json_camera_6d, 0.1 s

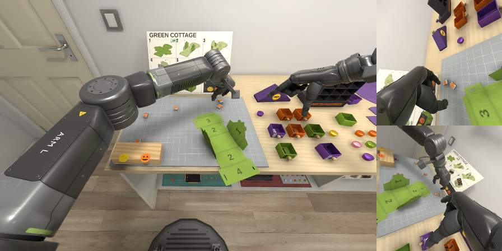R 324 -74 469, -13 66 74, -69 -59 41, 72, tips 15 -12 123, 15 106 124, 6 44 75, -10 40 66, -21 39 60. L 137 -131 639, -20 41 89, -83 42 -37, 27, tips 15 -18 124, 15 -76 125, 6 -43 75, -10 -40 66, -21 -39 59. Base. Head 0 45. Camera 493, 0 -65 -76
{"right": {"position": [0.324, -0.074, 0.469], "rotation": [-0.709, 0.454, -0.540, -0.692, -0.594, 0.410], "gripper": 0.072, "thumb": [0.015, -0.012, 0.123], "index": [0.015, 0.106, 0.124], "middle": [0.006, 0.044, 0.075], "ring": [-0.010, 0.040, 0.066], "little": [-0.021, 0.039, 0.060]}, "left": {"position": [0.137, -0.131, 0.639], "rotation": [0.524, 0.813, -0.254, -0.829, 0.418, -0.372], "gripper": 0.027, "thumb": [0.015, -0.018, 0.124], "index": [0.015, -0.076, 0.125], "middle": [0.006, -0.043, 0.075], "ring": [-0.010, -0.040, 0.066], "little": [-0.021, -0.039, 0.059]}, "base": [0.000, 0.000, 0.000], "head": [-0.001, 0.787]}

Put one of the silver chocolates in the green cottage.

{"right": {"position": [0.346, -0.073, 0.471], "rotation": [-0.811, 0.345, -0.474, -0.572, -0.638, 0.515], "gripper": 0.072, "thumb": [0.015, -0.013, 0.124], "index": [0.015, 0.106, 0.124], "middle": [0.006, 0.044, 0.075], "ring": [-0.010, 0.040, 0.066], "little": [-0.021, 0.040, 0.059]}, "left": {"position": [0.155, -0.127, 0.673], "rotation": [0.540, 0.805, -0.244, -0.819, 0.436, -0.374], "gripper": 0.027, "thumb": [0.015, -0.018, 0.124], "index": [0.015, -0.076, 0.125], "middle": [0.006, -0.043, 0.075], "ring": [-0.010, -0.040, 0.066], "little": [-0.021, -0.039, 0.059]}, "base": [0.000, 0.000, 0.000], "head": [0.001, 0.786]}
